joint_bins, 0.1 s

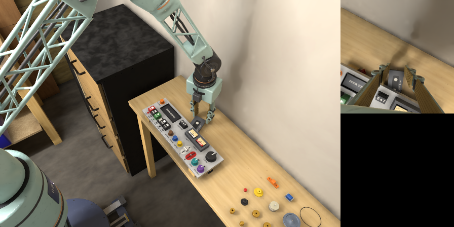R joints 7 46 102 6 28 146, 836 -87 38, 8 4 -100, 37 -93 -1, 55. Torso joints 164. Base. Camera 331 -625 947, 33 54 -78, 84 -55 -2

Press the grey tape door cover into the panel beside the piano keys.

129 128 130 126 129 129 66 128 128 128 128
